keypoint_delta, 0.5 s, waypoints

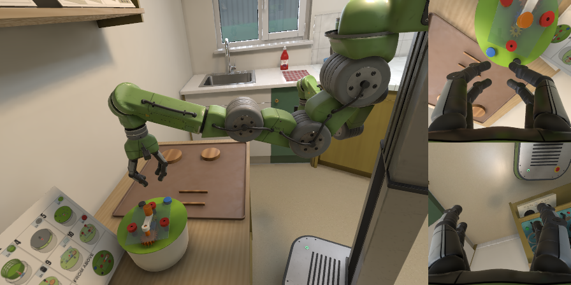R 422 612 1130, 0 100 0, -46 0 -89, 126, tips 18 -74 147, 18 74 147, -18 74 147, -18 -74 147. L -249 422 570, 0 100 0, -89 0 -45, 30, tips 18 23 146, 18 -23 147, -18 -23 147, -18 22 147. Base. Camera 647, -6 49 87, 99 12 0

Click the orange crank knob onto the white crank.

R500500500500501500500500500i500500500m500500500r500500500 L507505611500500511499500489t500501500i500500500m500500500r500500500 B500500500
